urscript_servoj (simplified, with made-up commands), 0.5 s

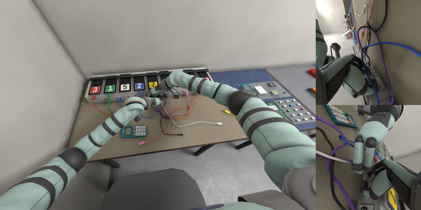R joints 67 37 -64 68 114 -52 -51, 591 -68 790, 22 7 -97, 3 100 7, 6, tips 15 25 91, 16 49 92, 6 38 53. L joints 43 14 -43 90 35 -53 -34, 555 -60 809, 75 0 -66, 0 100 0, 18, tips 14 -18 91, 14 -61 92, 5 -37 62. Torso joints 218. Base. Head -9 46. Camera 153 -13 1331, 57 -10 -82, -15 -99 2
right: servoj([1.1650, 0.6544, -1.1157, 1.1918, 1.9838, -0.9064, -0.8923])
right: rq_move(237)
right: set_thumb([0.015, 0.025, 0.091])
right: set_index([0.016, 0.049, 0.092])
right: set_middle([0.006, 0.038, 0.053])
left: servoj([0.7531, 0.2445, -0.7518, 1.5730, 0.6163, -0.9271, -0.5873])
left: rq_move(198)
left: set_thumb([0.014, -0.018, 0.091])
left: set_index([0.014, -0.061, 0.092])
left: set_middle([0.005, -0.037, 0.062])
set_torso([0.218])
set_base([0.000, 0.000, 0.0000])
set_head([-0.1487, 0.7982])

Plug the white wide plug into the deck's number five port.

right: servoj([1.1607, 0.6382, -1.1058, 1.1585, 1.9948, -0.9150, -0.9243])
right: rq_move(255)
right: set_thumb([0.015, 0.032, 0.088])
right: set_index([0.017, 0.041, 0.088])
right: set_middle([0.006, 0.037, 0.053])
left: rq_move(197)
left: set_index([0.013, -0.061, 0.092])
set_base([0.000, 0.000, 0.0002])
